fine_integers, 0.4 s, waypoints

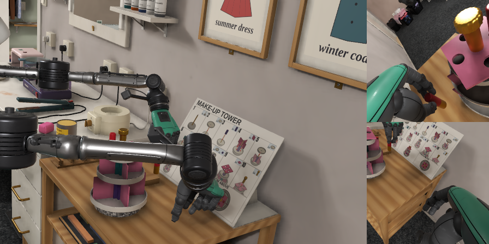R 542 -506 952, -17 24 -95, 82 57 0, 38, tips 15 21 124, 23 74 125, 6 73 125, -10 40 66, -21 39 60. L 639 -91 893, 1 0 -100, -4 100 0, 10, tips 14 -34 125, 24 -59 126, 6 -59 125, -10 -40 60, -21 -40 54. Base. Camera 171 -1254 1432, 40 86 -32, 92 -38 11
54218,-50567,95210,-13345,-25368,-1995,3783,1485,2071,12446,2349,7367,12524,614,7340,12520,-976,4020,6559,-2144,3924,5951,63914,-9120,89307,-644,31353,38,1017,1415,-3378,12450,2418,-5878,12624,606,-5911,12527,-984,-4033,5962,-2145,-4014,5420,0,0,0

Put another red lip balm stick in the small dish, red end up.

54214,-50569,95210,-13346,-25373,-1995,3822,1480,2042,12446,2344,7353,12522,611,7329,12517,-977,4020,6570,-2122,3951,5960,63436,-9191,97498,-638,31379,59,0,1615,-4478,12150,2296,-5189,12322,579,-5454,12338,-981,-4204,5620,-2170,-4190,5119,3,13,5
